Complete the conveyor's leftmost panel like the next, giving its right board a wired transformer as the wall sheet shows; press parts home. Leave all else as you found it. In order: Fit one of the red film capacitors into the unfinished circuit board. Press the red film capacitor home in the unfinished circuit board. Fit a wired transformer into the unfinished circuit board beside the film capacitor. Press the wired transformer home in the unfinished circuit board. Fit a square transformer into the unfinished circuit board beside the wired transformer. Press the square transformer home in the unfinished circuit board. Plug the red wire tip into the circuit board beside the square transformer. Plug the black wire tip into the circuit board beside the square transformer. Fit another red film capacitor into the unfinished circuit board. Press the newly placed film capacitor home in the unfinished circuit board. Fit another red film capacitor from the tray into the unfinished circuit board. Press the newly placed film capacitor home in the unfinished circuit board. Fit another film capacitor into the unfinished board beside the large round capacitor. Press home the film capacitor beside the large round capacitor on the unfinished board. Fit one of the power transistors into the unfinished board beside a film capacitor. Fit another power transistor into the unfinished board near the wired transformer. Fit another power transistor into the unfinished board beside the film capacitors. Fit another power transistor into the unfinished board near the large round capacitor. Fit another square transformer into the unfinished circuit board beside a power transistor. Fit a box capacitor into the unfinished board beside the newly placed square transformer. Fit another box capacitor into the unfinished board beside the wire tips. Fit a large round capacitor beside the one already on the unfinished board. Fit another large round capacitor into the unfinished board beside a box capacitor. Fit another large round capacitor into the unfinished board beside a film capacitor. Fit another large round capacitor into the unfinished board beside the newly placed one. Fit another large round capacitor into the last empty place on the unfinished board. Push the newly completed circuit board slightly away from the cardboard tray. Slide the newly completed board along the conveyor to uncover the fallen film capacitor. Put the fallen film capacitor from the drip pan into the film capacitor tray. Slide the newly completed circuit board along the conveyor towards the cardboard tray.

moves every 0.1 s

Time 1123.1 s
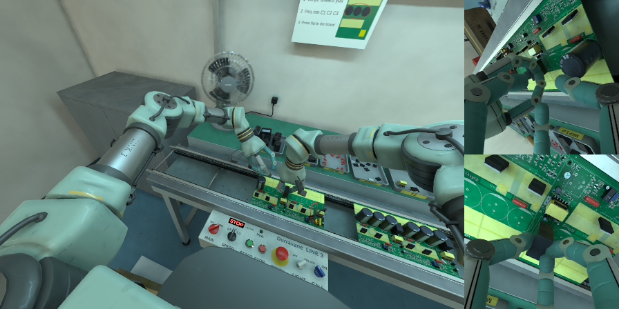C543 R557641351506600506408504539011t500482645i505510641m495510642e594547292 L538626361555571457432569526035t500526646i523487646m478488647e466555338 E522542

R502508497
R503505497
R503504498
hold
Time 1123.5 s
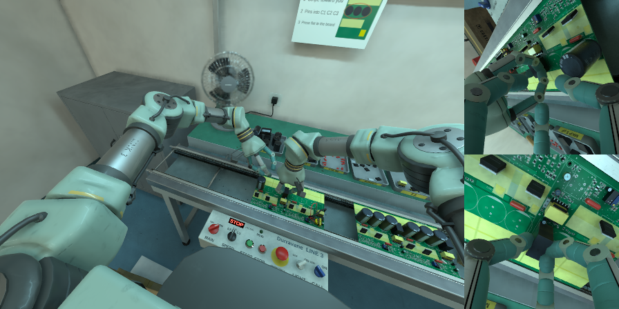C543 R557643351506600505408504539011t500482645i505510641m495510642e593548292 L538626361555571457432569526035t500526646i523487646m478488647e466555338 E522542

hold
R503501497
hold
R503501498
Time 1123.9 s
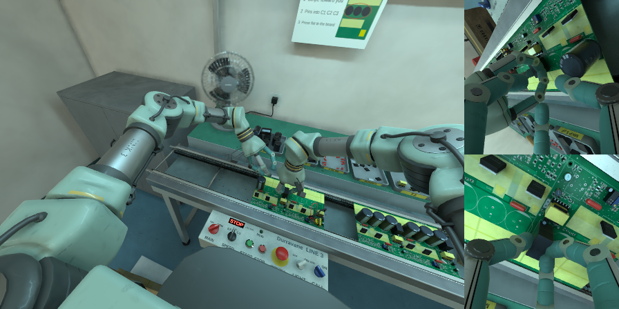C543 R558643351506600505408504539011t500482645i505510641m495510642e593549292 L538626361555571457432569526035t500526646i523487646m478488647e466555337 E522542

R502501498
hold
hold
R502501497
hold
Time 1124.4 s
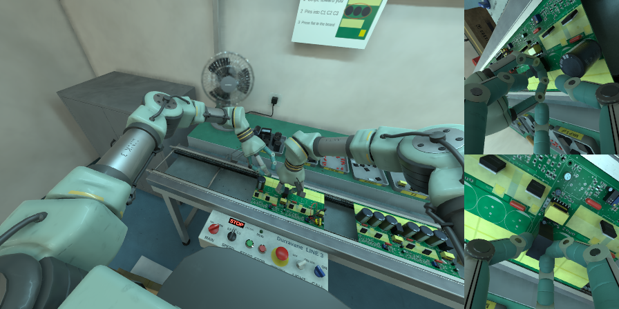C543 R557643351506600505408504539011t500482645i505510641m495510642e593549292 L538626361555571457432569526035t500526646i523487646m478488647e466555338 E522542

hold
R503501497
hold
R503502498
hold
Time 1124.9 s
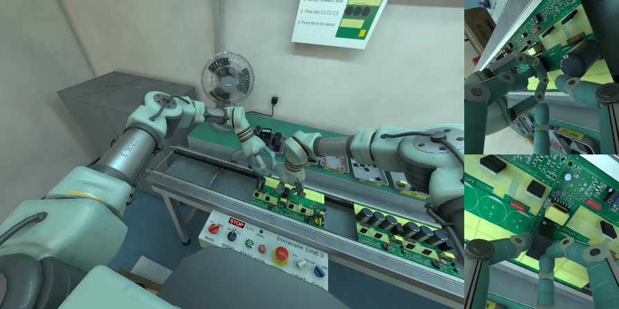C543 R557643351506600505408504539011t500482645i505510641m495510642e593548292 L538626361555571457432569526035t500526646i523487646m478488647e466555338 E522542

R502503498
hold
hold
hold
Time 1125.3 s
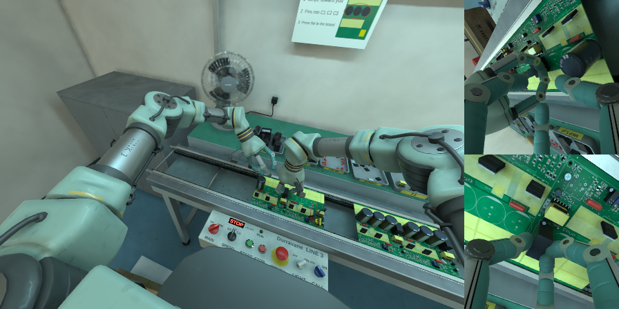C543 R557643351506600505408504539011t500482645i505510641m495510642e593549292 L538626361555571457432569526035t500526646i523487646m478488647e466555337 E522542

R502503497t500534477i475478474m526478472
R503504497t500537473i471477468m529476466
R503506497t500537472i471476467m530476465
R503508497
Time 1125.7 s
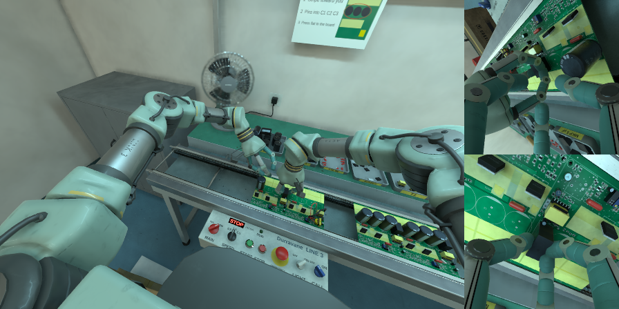C543 R557643351506600506408504539011t500483645i505510641m495510642e593549293 L538626361555571457432569526035t500526646i523487646m478488647e466555338 E522542

R503510497t500537472i471476466
R503511497t500537473
R503512497
R503514497i471476467
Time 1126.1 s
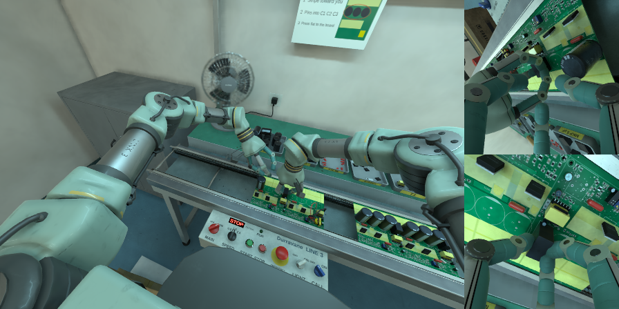C543 R558644352507600506408504539010t500483645i505510641m496510641e593550293 L538626361555571457432569526035t500526646i523487646m478488647e467555338 E522542

R503515497
R503517497
hold
hold
hold
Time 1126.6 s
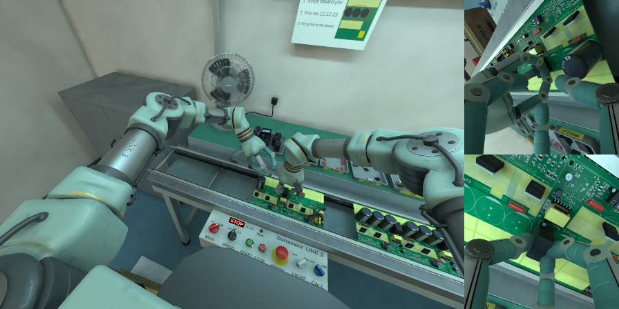C543 R558644353507600506408504539011t500483645i505510640m496511641e593551294 L539626362555571457432569526035t500526646i523487646m478488647e467556339 E522542

R503511497
R502506496t500529481i476481477m525481476
R502505496t500511495i491492494m509492494
R502505496t500499500i500500501m501500500
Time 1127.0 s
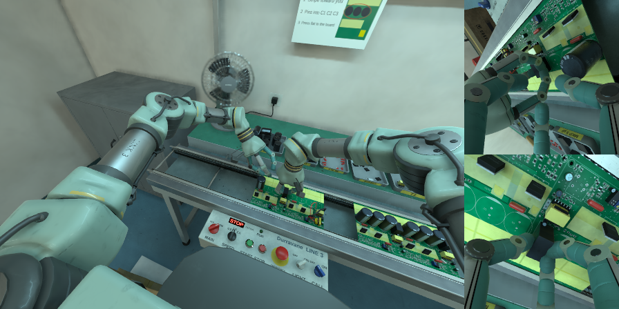C543 R557644351507600506408504539012t500482645i506511641m495511642e593550293 L538626361555571457432568526035t500526646i523487646m478488647e467555338 E522542

R502503496i499500500m501500500
R502499496i499500500m501500500
R502493497 L501500497
R502487497t500503499
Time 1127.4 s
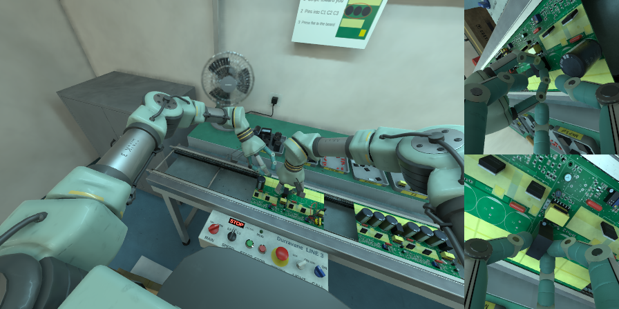C543 R557642351506600505408504539015t500480645i507512642m494512643e593549292 L538626361555571457432569526035t500526646i523487646m478488647e466555337 E522542

R503482497
R503481497t500504499
R503487497t500501500i501499500m497500500
Rt500498501i505500502m494500502
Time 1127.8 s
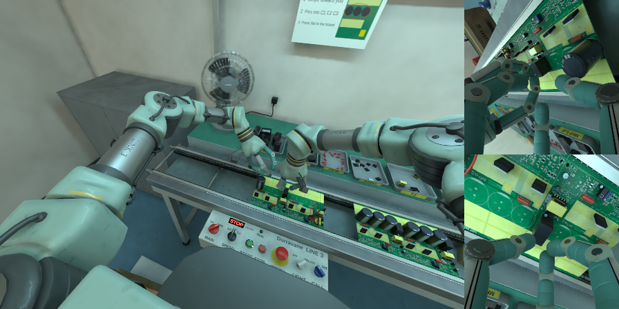C543 R557636351506600506408504539013t500483645i507511642m492511643e594544292 L538626361555571457432569526035t500526646i523487646m478488647e466555338 E522542

Rt500497502i507501504m492501503
Rt500497502i508500504m492499503
Rt500498501i507499503m494499502
R502498497m496499501 L499500496502501500500t500505500i504497500m496497500
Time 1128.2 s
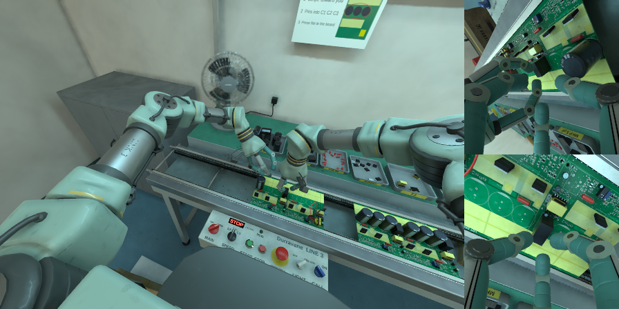C543 R557636351506600505408504539023t500480646i516510646m484510646e594544291 L538626361555571457432569526035t500526646i523487646m478488647e466555337 E522542

R502481497t500499500 L489495490509508500500
R504463495500499500500t500496500i505502500m495502500 L478489484517515500500
R509458486499491500500t500492500i508504500m492504500 L470485479522521500500
R515465475498482500500i507504500 L469484477523523500500
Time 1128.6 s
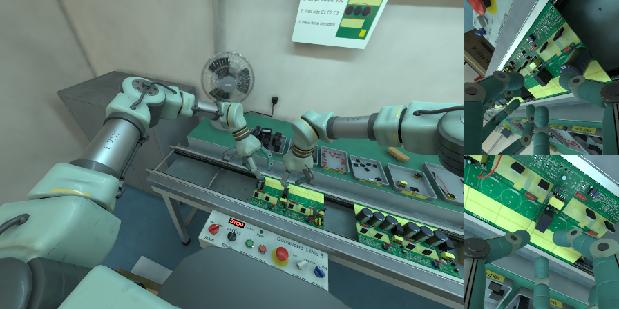C543 R559624348506600505406504533034t500475646i521512646m479513646e597536289 L530622356548579463440561552045t500531646i526484646m474485647e458547337 E522542

R520475467498474500500t500495500 L470485477522525501500
R522480464498470500500 L471485478521526502500
R523483462497469499500 L471486479520526503500e453485489
R523484462497469499500 L470486479519526503500e453488488
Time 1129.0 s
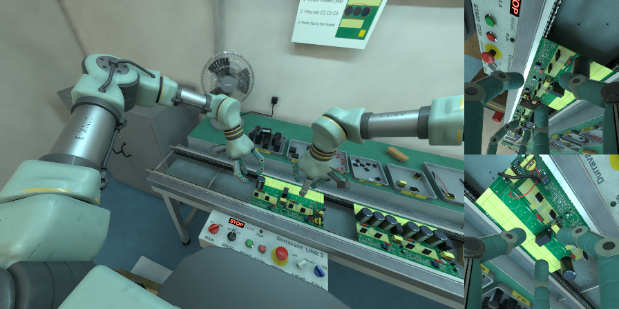C543 R565616335504600505400504496041t500472646i524514647m475514646e608527281 L518617349536589472461541583045t500531646i527484646m474485647e448535334 E522542

R522484462497469500500 L469486479518527504500e451494487
R522484462497469500500 L469486479517528505500e453491485
R523483462498469500500 L470485479516528506500e454495485
R523483462498469500500 L471486479515528506500e455495484
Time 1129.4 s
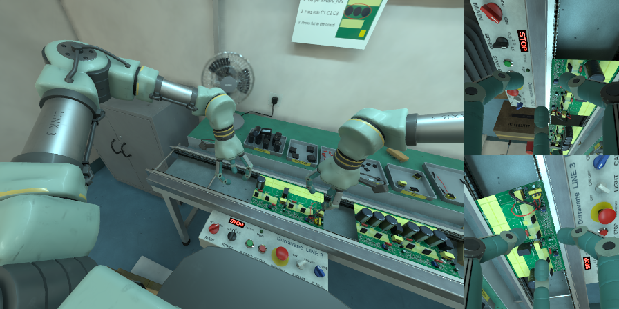C543 R573609322502600503410504457041t500472646i525514647m475514646e619520270 L505612342522596483492519598045t500531646i527484646m474485647e439528331 E522542

R523483462498469500500 L471486479514529507500e456495483
R523483462498469500500 L471486479513529508500e456497482
R523483463498469500500 L470486479512529509500e457497481
R523483464498470501500 L472487479511528509500e457499481
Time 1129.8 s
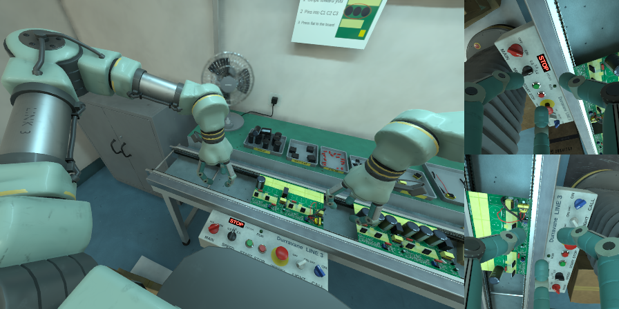C543 R580602308501600502434502425041t500472646i525514647m475514646e629515257 L493606335508599494528504596045t500531646i527484646m474485647e432524327 E522542

R519486470498474501500 L477488482509524509500e460503483
R515490477499480500500 L483491487506518507500
R510495487499489500500 L491496493503510505500
L498499498501505502500
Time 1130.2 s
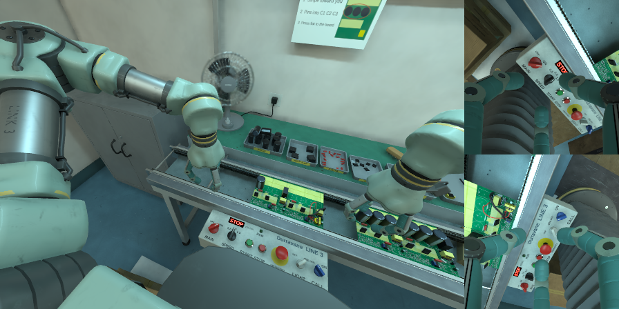C543 R584599301500600501452501412041t500472646i525514647m475514646e634513247 L486603331500600500547500588045t500531646i527484646m474485647e428521325 E522542

R503500499
L502500500
L502500499
hold
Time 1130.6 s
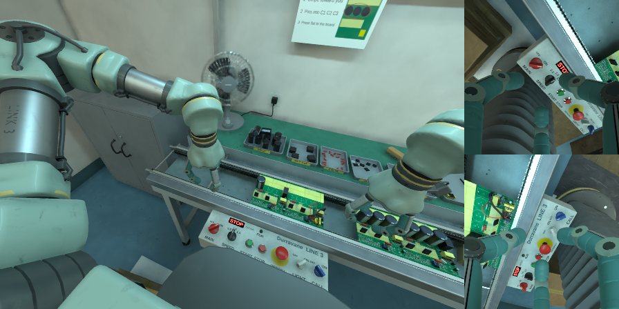C543 R585599300499600500452500412041t500472646i525514647m475514646e634513246 L486603331500600500548500588045t500531646i527484646m474485647e428521324 E522542

hold
R504500500 L503500500
R505500500 L504499500
hold
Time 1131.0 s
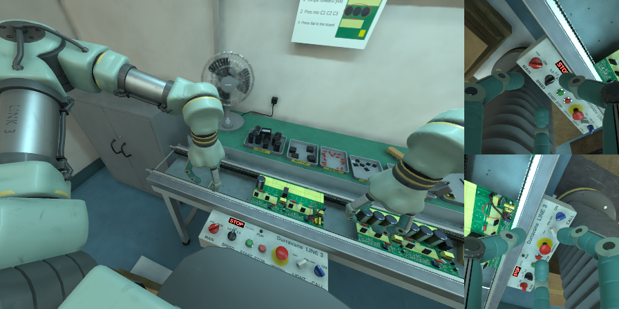C543 R585598301499600500452500412041t500472646i525514647m475514646e634513246 L487603331500600500548500588045t500531646i527484646m474485647e429521324 E522542

hold
hold
hold
B500500498
B500499491
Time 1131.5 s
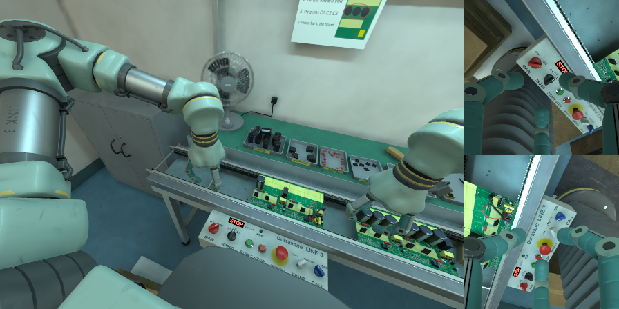C543 R585598301500600501452500412041t500472646i525514647m475514646e634513247 L487603331500600500548500588045t500531646i527484646m474485647e429520324 E522542

B500498480
B500497468
B500495458
B500494448
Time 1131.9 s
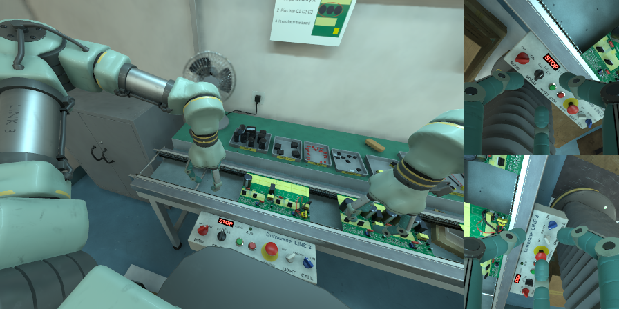C543 R585598300500600500452500412041t500472646i525514647m475514646e634513248 L487603331500600500548500588045t500531646i527484646m474485647e427520323 E522542

B500493440
B500493433
B500492428
B500492423
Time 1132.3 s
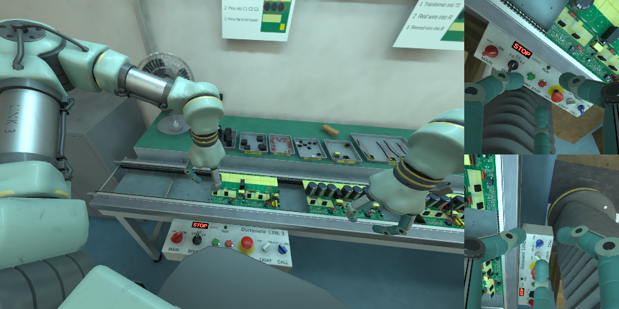C543 R585598300499600500452500412041t500472646i525514647m475514646e633513250 L487603331500600500548500588045t500531646i527484646m474485647e426520322 E522542

B500491419
B500491418
B500491418
B499491419
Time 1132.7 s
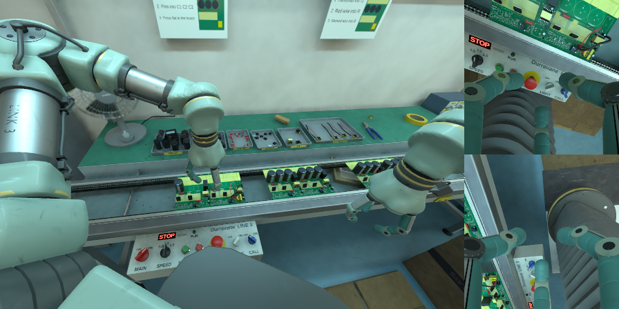C543 R585598300499600501452500412041t500472646i525514647m475514646e633513250 L487603330500600500548500588045t500531646i527484646m474485647e425520322 E522542

B499492422
B500492427
B500492433
B500493440
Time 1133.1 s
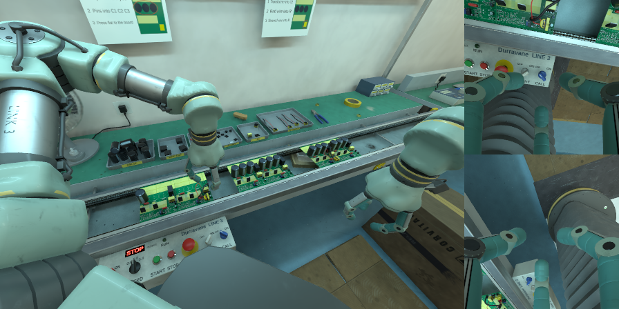C542 R583598304499600502452501412041t500472646i525514647m475514646e629513257 L485602334499600501548499588045t500531646i527484646m474485647e422521329 E522542

B500494448
B500496457
B500497468
B501498477
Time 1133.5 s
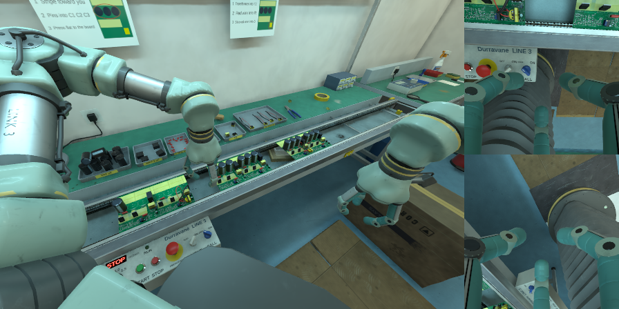C541 R581598308500600501452501412041t500472646i525514647m475514646e626514262 L483603338500600500548500588045t500531646i527484646m474485647e421523332 E522542

B502498487
L502503505 B502499490
B504502484
B507506471
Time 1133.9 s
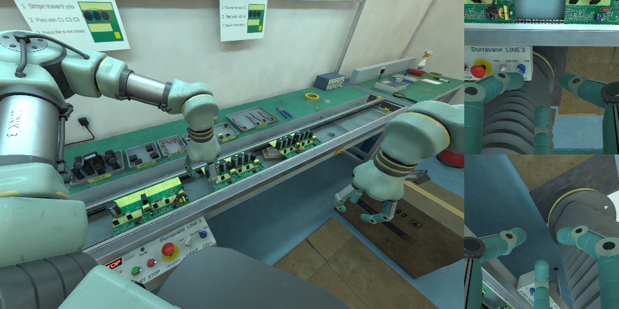C541 R581599312500600501452501412041t500472646i525514647m475514646e624515268 L482603342500600501548499588045t500531646i527484646m474485647e419525336 E522542

B510510458
B512513447
B514516438
B515518432
